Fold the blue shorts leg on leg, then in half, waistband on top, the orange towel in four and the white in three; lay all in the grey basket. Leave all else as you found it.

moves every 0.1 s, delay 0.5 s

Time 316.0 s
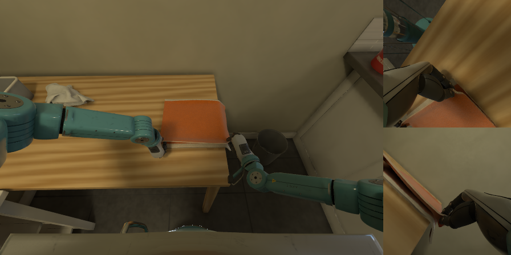C554 R541658345486574565485433573000t516538625i522550625m503546625e598592267 L467655342511564576485425565000t514462625i522453625m503450625e410563298 E500554

Ri496480490m502493496 Lt505470486i497518491
Rt502521491i498488495m501499498 Lt504479491i498509495m501503497
Rt500502497i499505499m501511500 Lt502498497i500491501m501491499
Rt499488499i499515501m500524503 Lt502512500i500482501m501486500
Rt499486499i498517500m500521501 Lt502515500i500482501m501487499
Rt500485501i498517499m500515500 Lt502516501i499483499m500487500
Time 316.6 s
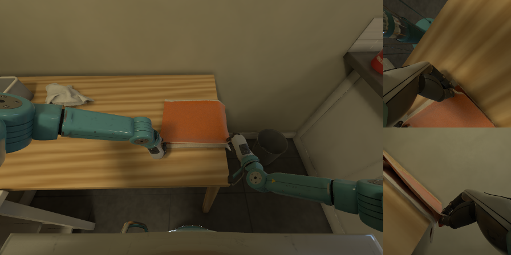C554 R541658345486574565485433573000t516538625i522550625m503546625e598592267 L467655341511564576485425565000t514462625i522453625m503450625e409563298 E500554

Rt500493500i499508499m500504498 Lt500507500i500492499m500493500
Rt500498500i499502499m500500499 Lt500501500i500498500m500497501
Rt500501500i500499500
hold
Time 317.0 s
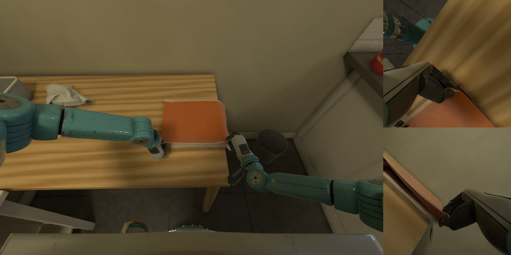C554 R541658345486574565485433573003t515538624i522555626m504556625e598592267 L467655341511564576485425565003t514462623i521445625m504442625e409563298 E500554

hold
hold
hold
hold
R500500499
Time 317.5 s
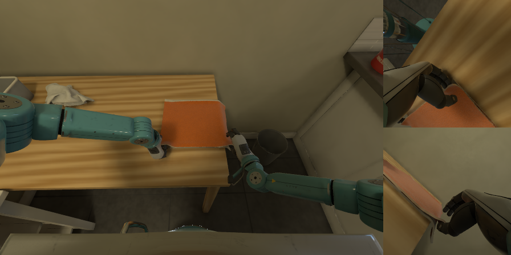C554 R541658345486574565485433573029t515525624i521569625m504569625e598592267 L467655341511564576485425565029t515475624i521431625m504431625e409563298 E500554

R500500497 L500500497
R501499494 L500500494
R502499491 L500499492
R503498489 L500499490
R503497488 L499499489
R504496488 L499499488
R504497488 L499498488
R504496488e509495497 L499498488
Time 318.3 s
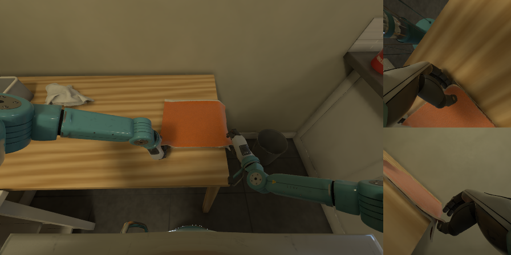C554 R541658344486574565485433573028t515525624i521569625m504569625e599592266 L467655340511564576485425565028t515475624i521432626m504431625e409563297 E500554

R505493487 L499496488
R506489487 L498492488
R507486486 L497487487
R508482486 L496484486
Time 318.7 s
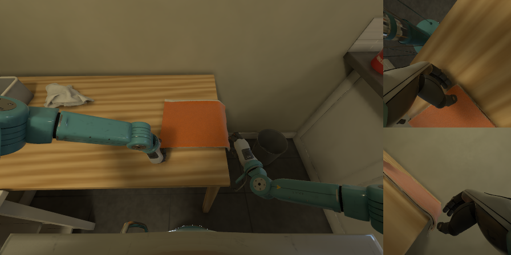C554 R542657339486574565485433573028t515525624i521569625m504569625e602591263 L466655335511564576485425565028t515475624i521432626m504431625e407563296 E500554

R508480487 L496483487
R507480489 L495483488
R506483491 L496484490
R505486492 L497487492
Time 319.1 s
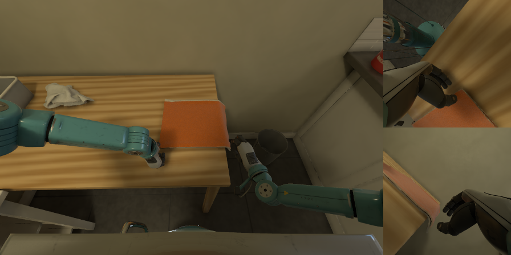C554 R544654333486574565485433573028t515525624i521569625m504569625e606588261 L466652330511564576485425565028t515475624i521432626m504431625e404562295 E500554

R503492496 L498493496
L500498498
hold
hold
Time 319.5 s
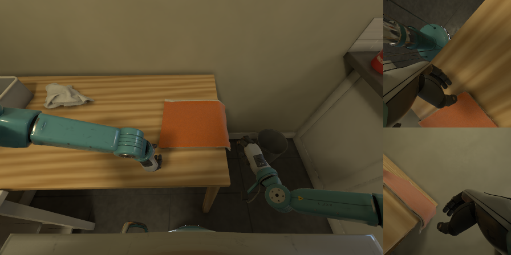C554 R548646328486575565485433573028t515525624i521569625m504569625e613583257 L464645324511564576485425565028t515475624i521432626m504431625e399559293 E500554

E498500
E484501
E458502
E425503
E394505
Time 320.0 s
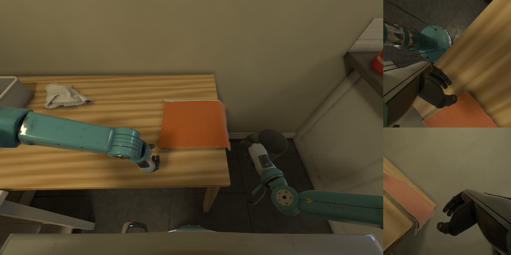C554 R549642326486574565485433573028t515525624i521569625m504569625e616581256 L463642322511564576485425565028t515475624i521432626m504431625e397557292 E500554

E371506
E358506
E357506
E368506
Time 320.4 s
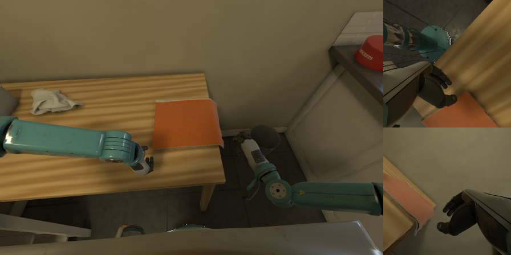C555 R539642331479574564478433571028t515525624i521569625m504569625e612581268 L454642318503564577479425563028t515475624i521432626m504431625e391557282 E494555

E391505
E423503
hold
hold
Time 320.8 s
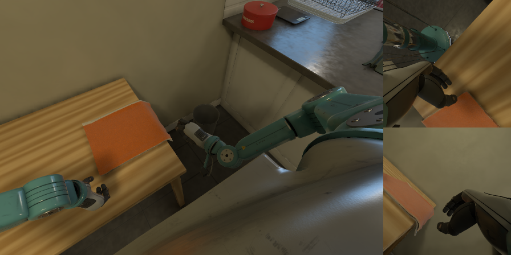C556 R481641338449574543444433549028t515525624i521569625m504569625e576580323 L415641282462564567449425542028t515475624i521432626m504431625e381557218 E462556

hold
hold
hold
hold
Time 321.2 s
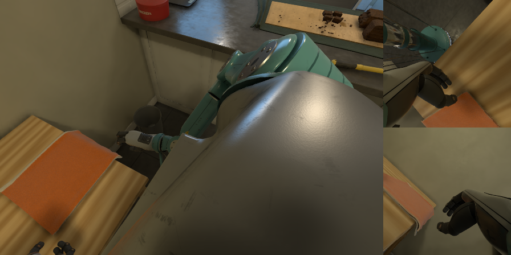C557 R436641319435574516428433519028t515525624i521569625m504569625e528580348 L402641241437564544435425515028t515475624i521432626m504431625e399557168 E436557

hold
R500496500500499501500t500494500i500505500m500505500 L499494501505497495500t500504500i500496500m500496500
R500493501501498503500t500489500i500511500m500511500 L499486502510493491500t500510500i500490500m500490500
R499489502501498504500t500485500i500515500m500515500 L499480502512492489500t500515500i500485500m500485500
R499488503501498503500 L500478503512492488500t500513500
R499486503500498503500e501491505 L499475504512492488500
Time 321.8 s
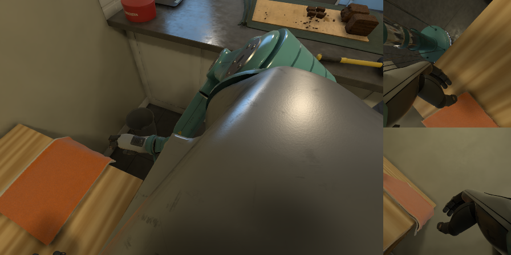C557 R433641317435574514427433516028t515525624i521569625m504569625e524580349 L401641237435564541435425513028t515475624i521432626m504431625e401557164 E434557

R499485503500498504500e501491505 L500474505512491488500
R499484503501498504500 L500474505512491489500
R499484503501498504500 L501475506512492489500
R499484503501498504500 L501476506512492489500
